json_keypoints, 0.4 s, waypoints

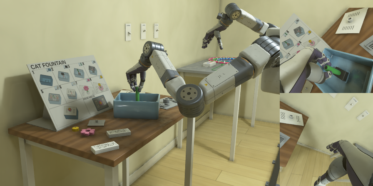R 530 -137 299, 0 0 -100, 100 0 0, 96, tips 15 -12 123, 21 106 124, 4 106 125, -13 107 122, -28 104 102. L 582 404 126, 2 1 -100, -100 -6 -2, 9, tips 16 -34 124, 24 -59 126, 7 -57 125, -10 -42 56, -22 -42 51. Base. Camera -389 1300 434, 71 -67 -24, -68 -73 0
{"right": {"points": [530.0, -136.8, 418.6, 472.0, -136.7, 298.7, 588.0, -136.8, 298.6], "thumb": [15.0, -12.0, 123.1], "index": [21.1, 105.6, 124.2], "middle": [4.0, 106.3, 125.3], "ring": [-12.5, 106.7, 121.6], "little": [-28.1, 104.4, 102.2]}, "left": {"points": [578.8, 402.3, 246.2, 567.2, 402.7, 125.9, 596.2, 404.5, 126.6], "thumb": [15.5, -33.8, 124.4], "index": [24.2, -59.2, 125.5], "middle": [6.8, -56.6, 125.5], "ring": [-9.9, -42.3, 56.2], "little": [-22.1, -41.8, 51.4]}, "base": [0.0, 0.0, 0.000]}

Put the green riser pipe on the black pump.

{"right": {"points": [529.9, -136.8, 418.7, 471.8, -136.8, 298.7, 587.8, -136.9, 298.7], "thumb": [14.9, -12.0, 123.1]}, "left": {"points": [578.8, 402.2, 248.7, 563.7, 402.4, 128.3, 599.7, 404.6, 129.2], "thumb": [15.3, -28.9, 124.6], "index": [24.5, -64.3, 125.6], "middle": [6.3, -60.9, 125.8], "ring": [-10.0, -42.5, 56.0], "little": [-21.7, -41.5, 51.7]}, "base": [0.0, 0.2, 0.000]}
